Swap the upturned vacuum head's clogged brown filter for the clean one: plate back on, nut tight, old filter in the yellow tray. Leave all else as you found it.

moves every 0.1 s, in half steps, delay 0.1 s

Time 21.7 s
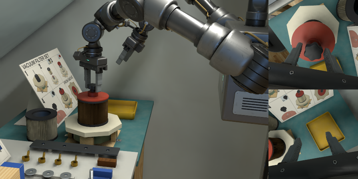C518 R489580604450584521539500592062e553493633 L464595548500600500431500572054e504510497

L498498499500500500460
L501498498500500500460
L501498498500500500460
L500500500500500500460
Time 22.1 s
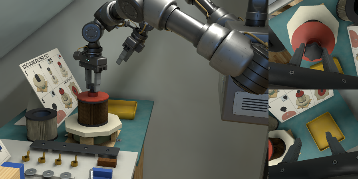C518 R489580604450584521539500592062e553493633 L464595547500600500431500573036e504510497

L500500500500500500490
L500500500500500500490
L500500500500496500490
L500500500500470500500
L500500500500436500500
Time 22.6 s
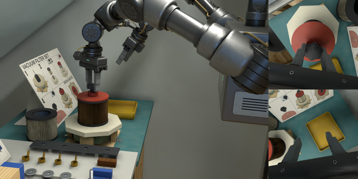C518 R489580604450584521539500592062e553493633 L464595547500600500426500567035e504511497

L500500500500408500500
L500500500500392500500
L501500498500384500500
L501500498500384500500e492518501
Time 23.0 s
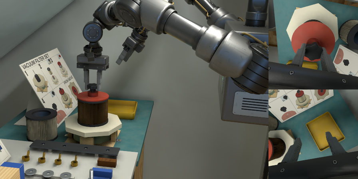C518 R489580604450584521539500592062e553493633 L464595548500600500400500501035e502515497

L501500498500382500500e497508500
L501500498500382500500e500502500
L501500498500382500500e502498501
L501500498500382500500e500500500
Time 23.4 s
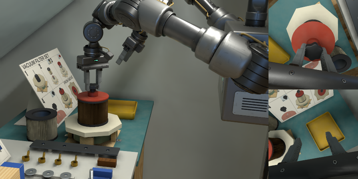C518 R489580604450584521540500592062e553493633 L464595547500600500440500420035e501516497

L501500498500382500500e500500500
L503500500500382500500e500500500
L503500500500384500500e500500500
L503500500500384500500e498502499
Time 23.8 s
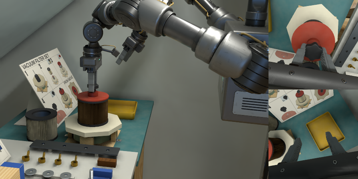C518 R489580604450584521539500592062e553493633 L464595547500600500509500400035e501516497

L503500500500382500500e500500500
L503500500500382500500e501498498
L503500500500384500500e500500500
L502500501500384500500e500500497
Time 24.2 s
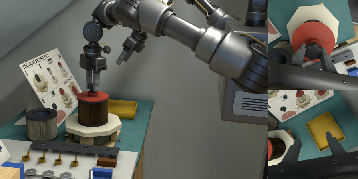C518 R489580604450584521539500592062e553493633 L464595547500600500580500440035e501516497

L502500501500384500500e500500497
L502500501500384500500e500500497
L502500501500382500500e500500497
L502500501500382500500e500498497
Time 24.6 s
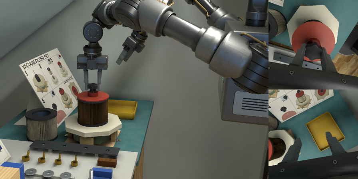C518 R489580604450584521539500592062e553493633 L464595547500600500596500529035e501516497

L502500501500382500500e500500497
L500500500500382500500e498502499
L500500500500390500500
L500500500500402500500e497504497
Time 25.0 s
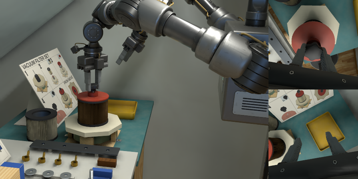C518 R489580604450584521539500592062e553493633 L464595547500600500554500584035e501517497

L500500500500438500500
L500500500500474500500
L500500500500494500500
hold
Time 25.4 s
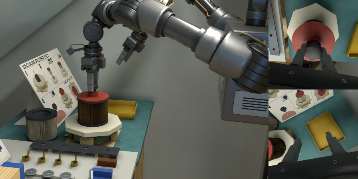C518 R489580604450584521540500592062e553492633 L464595547500600500528500596035e501517497

hold
L500500500500500500519
hold
hold
hold
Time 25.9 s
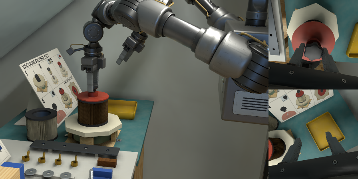C518 R489580604450584521539500592062e553492633 L464595547500600500528500596054e501517497

L500498500500514500500
L500498500500546500500
L500500500500578500500
L500500500500602500500
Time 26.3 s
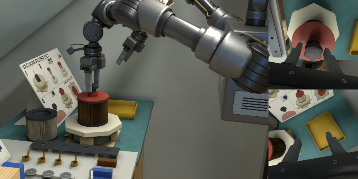C518 R489580604450584521539500592062e553492633 L464595547500600500547500588054e501515497

L501500498500614500500e513472498
L501498498500616500500
L501498498500616500500e507486498
L500498500500618500500e501498498
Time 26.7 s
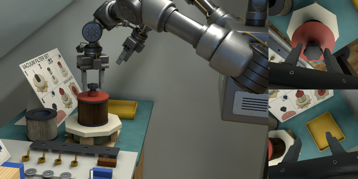C518 R489580604450584521539500592062e553493633 L464595547500600500596500528054e504511497

L500502500500616500500e498502499
L500502500500616500500e498502499
L500500500500618500500e498502499
L500498500500618500500e500502500
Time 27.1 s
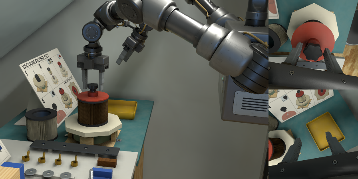C518 R489580604450584521540500592062e553493633 L464595547500600500579500439054e503511497

L500500500500618500500
L500500500500618500500e503496500
L500500500500618500500e500500497
L500500500500616500500e498502499
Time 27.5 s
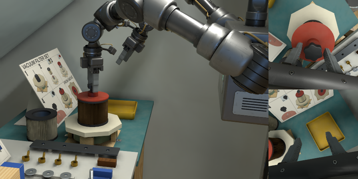C518 R489580604450584521539500592062e553493633 L464595547500600500518500402054e504511497

L500500500500616500500e498502499
L500498500500618500500e498502499
L500500500500618500500e500500497
L500500500500618500500e501498498
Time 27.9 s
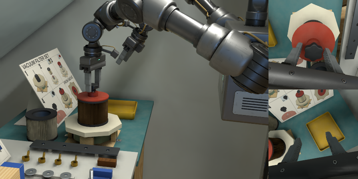C518 R489580604450584521540500592062e553493633 L464595547500600500439500421054e504511497

L501500498500618500500e501498498
L500498500500618500500e500498497
L500498500500616500500e498500499
L500500500500616500500e498500499
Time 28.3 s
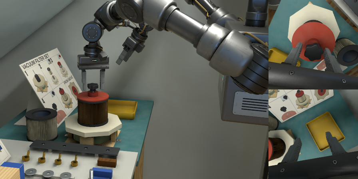C518 R489580604450584521540500592062e553492633 L464595547500600500400500502054e504510497

L500502500500614500500e498502499
L498500499500604500500
L500498500500582500500e498502499
L501498498500546500500
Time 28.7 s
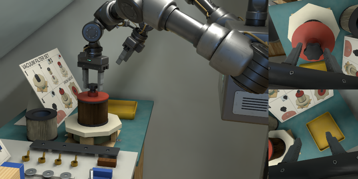C518 R489580604450584521539500592062e553493633 L464595547500600500422500563054e504510497

hold
hold
hold
L502500501500498500460
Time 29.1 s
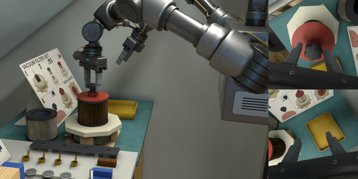C518 R489580604450584521539500592062e553493633 L464595547500600500431500572054e503511497

L500500500500500500460
L500500500500500500460
L500500500500500500460
L500500500500500500490
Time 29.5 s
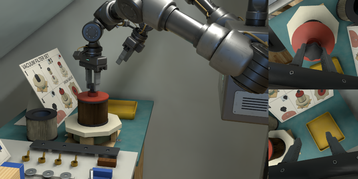C518 R489580604450584521539500592062e553493633 L464595547500600500431500572035e503511497

L500500500500500500490
L500500500500486500490
L500500500500454500500
L500500500500420500500
L500500500500398500500
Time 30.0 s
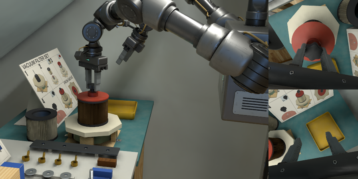C518 R489580604450584521539500592062e553493633 L464595547500600500417500556035e503513497

L500500500500388500500
L501500498500384500500e493516499
L501500498500382500500e497508500
L501500498500382500500e500500500
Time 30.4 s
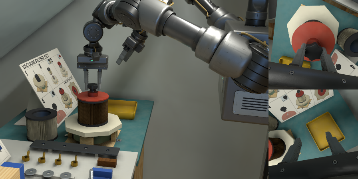C518 R489580604450584521539500592062e553493633 L464595547500600500404500470035e501516497

L501500498500382500500e502498501
L501500498500382500500e502498501
L501500498500382500500e500500500
L501500498500382500500e500500500
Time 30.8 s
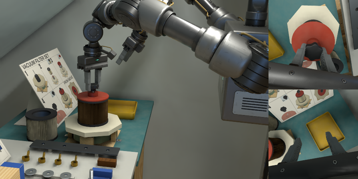C518 R489580604450584521539500592062e553493633 L464595547500600500448500414035e501516497

L501500498500382500500e500502500
L503500500500382500500e500502500
L503500500500382500500e500500500
L503500500500382500500e498500499
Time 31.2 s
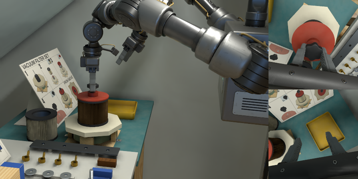C518 R489580604450584521539500592062e553493633 L464595547500600500529500404035e501516497

L503500500500384500500e498500499
L502502501500382500500e500500497
L502502501500382500500e501498498
L502502501500382500500e500500497
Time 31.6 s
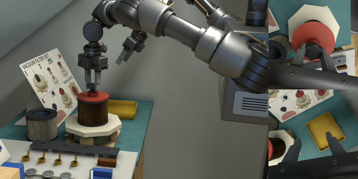C518 R489580604450584521539500592062e553493633 L464595547500600500591500458035e501516497

L500502500500384500500e498502496
L500502500500382500500e500500497
L500502500500382500500e498502499
L500502500500382500500e498502499
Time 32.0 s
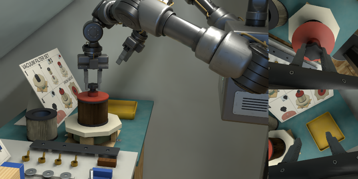C518 R489580604450584521539500592062e553493633 L464595547500600500587500549035e501516497

L500502500500388500500e498502499
L500502500500396500500
L500502500500418500500
L500502500500456500500
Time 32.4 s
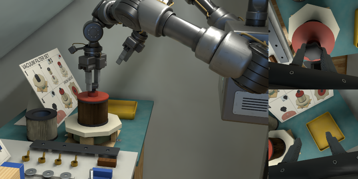C518 R489580604450584521540500592062e553493633 L464595547500600500540500592035e501518497

L500502500500486500500
hold
hold
L500502500500500500519
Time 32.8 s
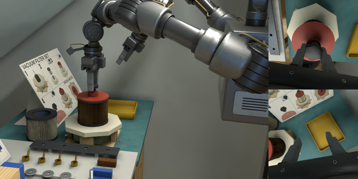C518 R489580604450584521539500592062e553493633 L464595547500600500528500596035e500518497

hold
hold
hold
L500498500500514500500
